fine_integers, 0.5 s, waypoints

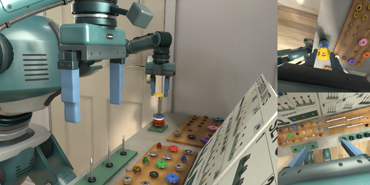R 379 -174 235, 0 0 -100, 0 -100 0, 110. L 291 395 149, -1 -1 -100, 100 0 -1, 42. Base. Camera 589 -485 326, -40 90 -19, 91 41 2
37866,-17358,23492,-31408,1,-7,11000,29111,39454,14926,-22172,-22230,166,4166,0,0,0

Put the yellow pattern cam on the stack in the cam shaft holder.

37864,-17361,23491,-31408,1,-6,11000,29183,39405,14045,-22118,-22286,145,3020,-52,-1,0
